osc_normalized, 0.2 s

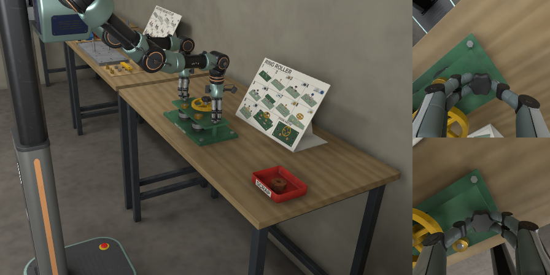R 598 -132 965, 0 0 -100, -42 -91 0, 30, tips 0 -23 145, 12 24 146, -12 24 146. L 594 148 966, 0 0 -100, 63 78 0, 30, tips 0 24 145, 12 -23 146, -12 -23 146. Base. Camera -240 -1551 1687, 44 78 -45, 88 -48 3

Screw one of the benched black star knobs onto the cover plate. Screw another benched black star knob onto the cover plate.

[0.001, 0.000, -0.001, -0.006, -0.001, -0.660, 0.76, 0.000, 0.000, 0.000, 0.000, 0.000, 0.000, 0.000, 0.000, 0.000, 0.004, -0.002, -0.001, -0.002, -0.003, -0.659, 0.76, 0.000, 0.000, 0.000, 0.000, 0.000, 0.000, 0.000, 0.000, 0.000, 0.000, 0.000, 0.000]
